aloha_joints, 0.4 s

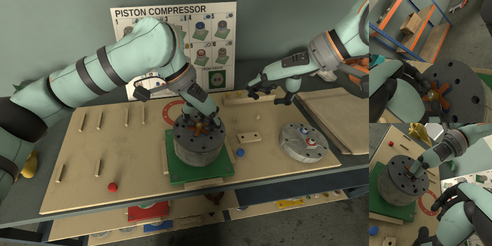R joints 97 87 -65 116 138 -69 -2, 474 -185 199, 0 1 -100, 34 94 1, 18, tips 14 18 90, 14 61 91, 5 37 63. L joints 88 34 -50 95 131 -95 -7, 454 -45 135, -1 1 -100, 38 92 0, 9, tips 15 -24 90, 14 -55 92, 5 -36 62. Torso joints 155. Base. Head -1 37. Camera 207 -4 460, 63 -1 -78, -2 -100 0
[1.533, 0.590, -0.878, 1.651, 2.289, -1.661, -0.129, 0.11, 0.015, -0.024, 0.090, 0.014, -0.055, 0.092, 0.005, -0.036, 0.062, 1.685, 1.525, -1.139, 2.028, 2.408, -1.207, -0.034, 0.23, 0.014, 0.018, 0.090, 0.014, 0.061, 0.091, 0.005, 0.037, 0.063, 0.155, 0.000, 0.000, 0.000, -0.017, 0.646]

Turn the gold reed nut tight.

[1.597, 0.742, -1.016, 2.011, 1.678, -1.447, 0.952, 0.12, 0.015, -0.024, 0.090, 0.014, -0.054, 0.092, 0.005, -0.036, 0.062, 1.685, 1.525, -1.138, 2.027, 2.410, -1.208, -0.034, 0.23, 0.014, 0.018, 0.090, 0.014, 0.061, 0.091, 0.005, 0.037, 0.063, 0.155, 0.000, 0.000, 0.000, -0.017, 0.645]
